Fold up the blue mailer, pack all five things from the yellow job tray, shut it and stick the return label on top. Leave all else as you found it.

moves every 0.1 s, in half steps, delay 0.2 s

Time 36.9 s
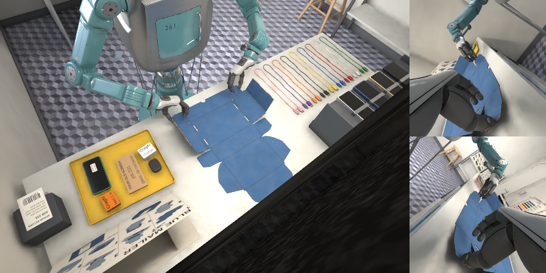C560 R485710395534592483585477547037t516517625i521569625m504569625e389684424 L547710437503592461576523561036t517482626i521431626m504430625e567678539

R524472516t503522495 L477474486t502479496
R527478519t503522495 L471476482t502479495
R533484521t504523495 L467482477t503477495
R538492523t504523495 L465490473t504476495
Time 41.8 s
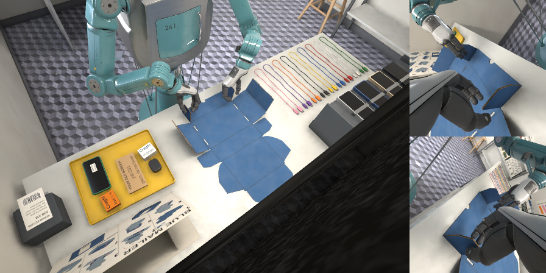C560 R494707401509594466585510551015t516530624i521562625m504559625e409689416 L543708418523597490580487558030t515475624i521431626m504430625e565684498

Rt499504500i500495500m500495500 L431528407506500510500e463484411
R499500498498500501500t499504500i500495500m500495500 L436538423505500507500e469484431
Rt500504500i500495500m500496500 L458544450e473492461
Rt500504500i500495500 L477544475
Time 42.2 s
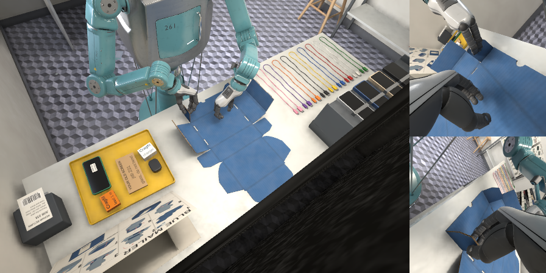C560 R494707400508593464585513552005t515535624i521556625m504553625e410689416 L530713398516599497582489556030t515475624i521431626m504430625e557680478

R503498497t500505499i500497499m500498499 L491528493
R505498491503500501500t502515494i499491495m500494496 L500520500i500495501
R509496485503500503500t503525488i498486492m500491494 Li501492501
R512494482503500503500t503526487i498485492m501490494 Li501490502
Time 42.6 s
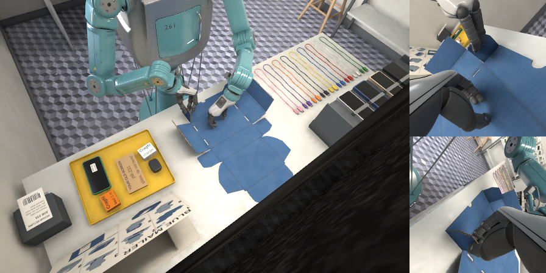C560 R494706399507593465585513552000t515537624i521552625m504552625e410689415 L527717395514599496582490556026t515475624i521438624m504431625e554680476

R516494476503500503500t503526488i500485493m501489494 Li501489503
R517496473505500502500 Li501488503m500500501
R520502470506500504500 Li501487503
R521506467506500504500 Li501486503
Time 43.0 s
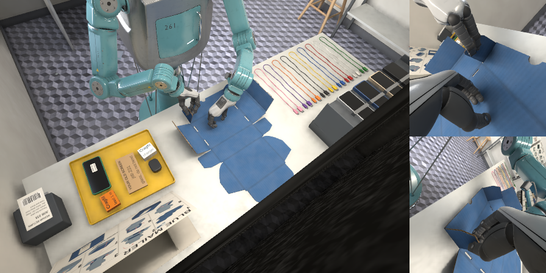C560 R497706396505595468584513552000t515539623i518550624m504552625e415688412 L527717394514599496582490557027t515475624i521436624m504430625e555680476

R520514466504500505500 Li501486503
R520522466503502503500 Li501485503
R519530468506502504500
R516536472506500504500 Li502484503
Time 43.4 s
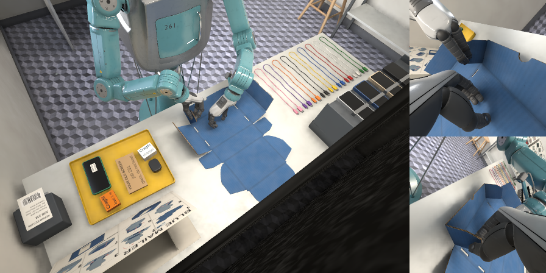C560 R501706390503596472584513553000t514538623i517550623m504552625e420686408 L527717394515599496582491557028t515475624i520435624m504430626e555680476

R512540476506500504500 Li502484503
R507540480505500507500 Li502483503
R505540485505500507500 Li502482503
R501538491504500505500
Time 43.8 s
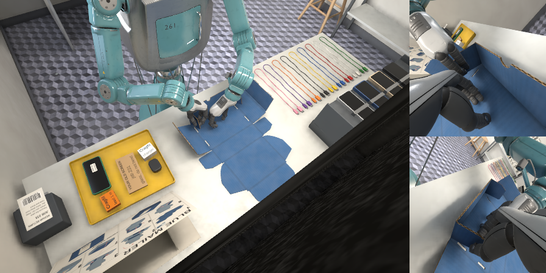C560 R504711386501597476583513554000t512538623i517550623m504552625e424685405 L527717394514599496582491557028t515475624i521434625m504430626e555680476

R498532496503500503500 Li502481502
R497526499503500503500 Li502480502
R496522502
Li502479502
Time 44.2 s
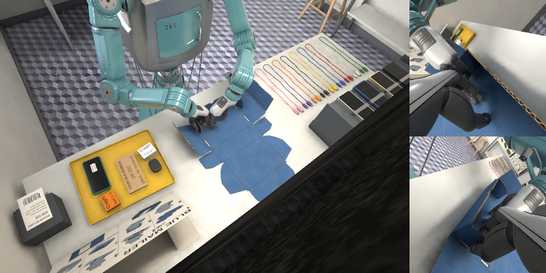C560 R505714384499598478583513554000t511538623i517550623m504552625e426685405 L527717394514599496582491557028t515475624i521434625m504431626e555680476

hold
Rt508526488i502487494m501488493 Li503478502
hold
R494508502498498501500t504514495i502493497m501494497 Li502477501
R495494498495494498500t500501500i499500500m502500500 Lm500499499
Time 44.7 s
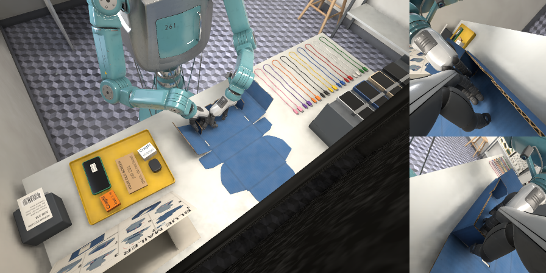C560 R505715384499598478583513554000t511538623i518550623m502552625e426685405 L528716394514599496582491557028t515475624i521433625m504431626e555680476

R493486499494494496500t500499500i498501500m501501500 Li502477501
R493482503493498494500t500499500i498501500m500502500 Li502477502
R493482505494500496500t499499499i499502499m500503500e489506509 Li502477502m500500501
R494488507495500498500t499498499i499502499m501504500
